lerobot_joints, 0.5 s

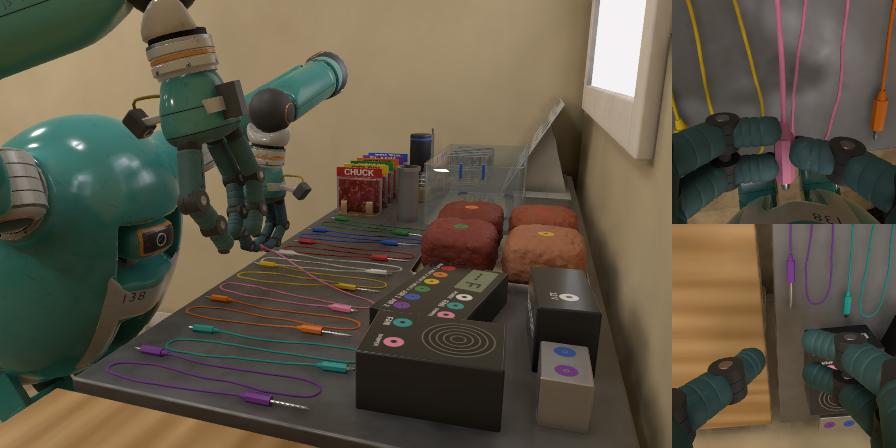R joints 143 91 -84 94 109 -98 -56, 527 -332 205, 21 7 -98, -4 100 6, 22, tips 0 -20 146, 12 19 147, -12 19 147. L joints 145 53 -92 118 -59 73 -9, 362 11 61, -11 -8 -99, -13 -99 9, 3, tips 0 11 129, 12 -9 130, -12 -10 130. Torso joints 347. Base. Camera 803 -780 346, -34 90 -26, 94 35 -1
{"right_j1.pos": 143.2, "right_j2.pos": 91.0, "right_j3.pos": -84.3, "right_j4.pos": 93.8, "right_j5.pos": 109.5, "right_j6.pos": -98.3, "right_j7.pos": -56.3, "right_grip.pos": 18, "right_thumb_x.pos": 0.0, "right_thumb_y.pos": -20.5, "right_thumb_z.pos": 145.7, "right_index_x.pos": 11.5, "right_index_y.pos": 19.0, "right_index_z.pos": 146.5, "right_middle_x.pos": -11.5, "right_middle_y.pos": 19.0, "right_middle_z.pos": 146.5, "left_j1.pos": 144.6, "left_j2.pos": 53.2, "left_j3.pos": -91.5, "left_j4.pos": 118.2, "left_j5.pos": -58.8, "left_j6.pos": 72.5, "left_j7.pos": -8.6, "left_grip.pos": 3, "left_thumb_x.pos": 0.0, "left_thumb_y.pos": 11.2, "left_thumb_z.pos": 128.7, "left_index_x.pos": 11.5, "left_index_y.pos": -9.3, "left_index_z.pos": 130.3, "left_middle_x.pos": -11.5, "left_middle_y.pos": -9.5, "left_middle_z.pos": 130.1, "t1.pos": 347.3, "forward.pos": 0.0, "left.pos": 0.0, "turn_left.pos": 0.0}

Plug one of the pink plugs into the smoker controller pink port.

{"right_j1.pos": 143.2, "right_j2.pos": 91.0, "right_j3.pos": -84.3, "right_j4.pos": 93.8, "right_j5.pos": 109.5, "right_j6.pos": -98.3, "right_j7.pos": -56.3, "right_grip.pos": 17, "right_thumb_x.pos": 0.0, "right_thumb_y.pos": -20.4, "right_thumb_z.pos": 145.7, "right_index_x.pos": 11.5, "right_index_y.pos": 18.6, "right_index_z.pos": 146.9, "right_middle_x.pos": -11.5, "right_middle_y.pos": 18.6, "right_middle_z.pos": 146.9, "left_j1.pos": 133.4, "left_j2.pos": 66.7, "left_j3.pos": -79.9, "left_j4.pos": 114.1, "left_j5.pos": -53.3, "left_j6.pos": 61.8, "left_j7.pos": -38.5, "left_grip.pos": 0, "left_thumb_x.pos": 0.0, "left_thumb_y.pos": -7.3, "left_thumb_z.pos": 114.6, "left_index_x.pos": 11.5, "left_index_y.pos": 6.2, "left_index_z.pos": 119.9, "left_middle_x.pos": -11.5, "left_middle_y.pos": 7.6, "left_middle_z.pos": 119.1, "t1.pos": 347.1, "forward.pos": -0.2, "left.pos": 0.1, "turn_left.pos": 0.0}
